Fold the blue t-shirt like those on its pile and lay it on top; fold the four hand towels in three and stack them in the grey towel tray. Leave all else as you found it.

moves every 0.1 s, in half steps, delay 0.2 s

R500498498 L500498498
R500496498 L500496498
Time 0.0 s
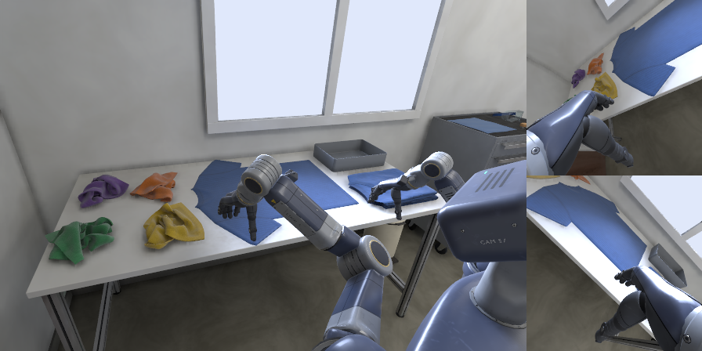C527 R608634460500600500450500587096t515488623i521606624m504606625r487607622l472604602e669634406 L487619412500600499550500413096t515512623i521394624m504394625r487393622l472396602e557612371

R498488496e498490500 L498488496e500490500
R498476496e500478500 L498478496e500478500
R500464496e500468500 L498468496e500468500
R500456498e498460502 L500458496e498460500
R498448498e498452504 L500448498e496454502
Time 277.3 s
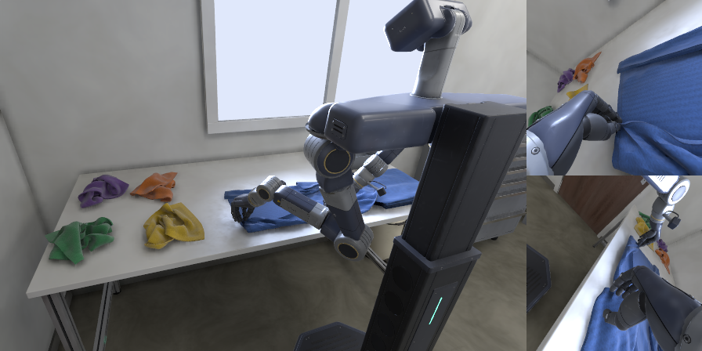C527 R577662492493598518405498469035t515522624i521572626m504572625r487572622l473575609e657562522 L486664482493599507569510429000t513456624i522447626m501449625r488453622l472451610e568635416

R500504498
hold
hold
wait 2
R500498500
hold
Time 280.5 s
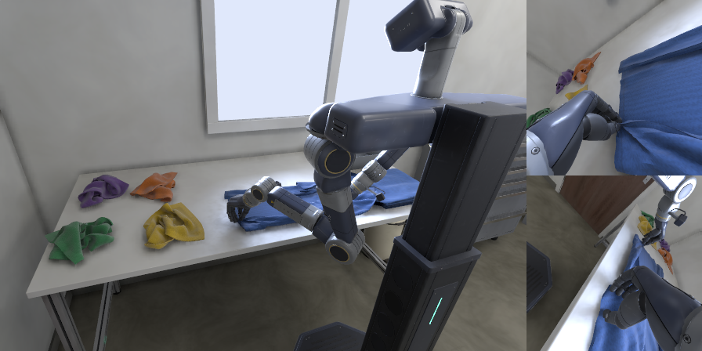C527 R578667492492598518405498469035t515522625i521572625m504572625r487572622l473575609e658567522 L482665482493599507569510428000t513456624i522447626m501449625r488453622l472451610e562637415

hold
hold
Ri500501500
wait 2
Rt500506500i500496500m500495500r500495500l500495500
hold
Rt501506500i500496500m500495500r500494500l500495500
Rt501505500i500496500m500495500r500494500l500495500
Rt501505500i500496500m500495500r500494500
Rt501505500i500496500m500495500r500494500l500496500
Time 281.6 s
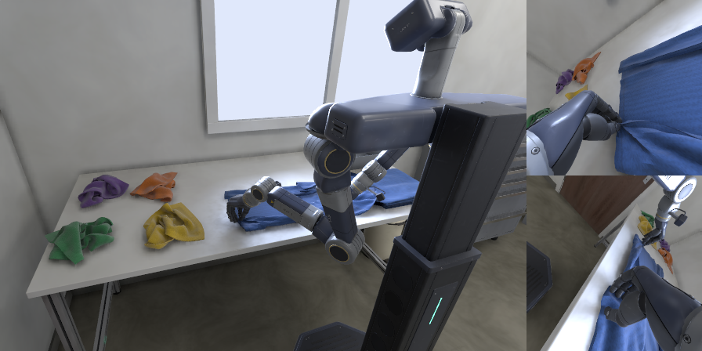C527 R578667492492598518405498469025t514528625i521568625m504567625r487566622l473569609e658567522 L482665482493599507569510428000t513456624i522447626m501449625r488453622l472451610e562637415

Rt501505500i500496500m500495500r500494500l500496500
Rt501505500i500496500m500495500r500494500l500496500
Rt500505500i500496500m500495500r500494500l500496500
Rt500506500i500496501m500495500r500494500l500496500
Rt501506500i500496501m500494500r500494499l500496500
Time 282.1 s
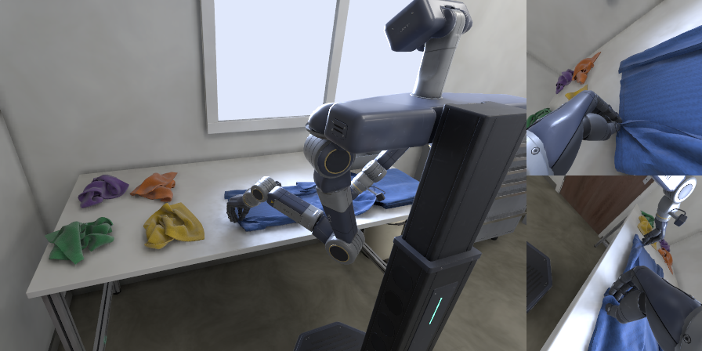C527 R578667492492598518405498469011t515534625i521562625m504559625r487557622l473562609e658567522 L482665482493599507569510428000t513456624i522447626m501449625r488453622l472451610e562637415

Rt501507500i500495500m500494500r500494499l500496500
R502504502t501508499i500493499m500494499r500495500l500496500
Rt501508499i500492499m501493499l500496500
Rt501504499i500495500m501496499l500495500
Rt502522492i500489496m501492496l500494500
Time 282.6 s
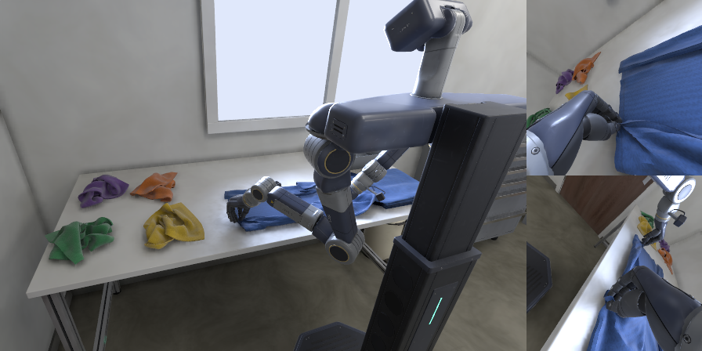C527 R578666492492598518405498469001t514539626i521557626m503553627r487548622l472556609e658567522 L482665482493599507569510428000t513456624i522447626m501449625r488453622l472451610e562637415

Rt505539482i499480491m501488493
Rt507550471i498474486m501484491
Ri498475487
R502504500
hold
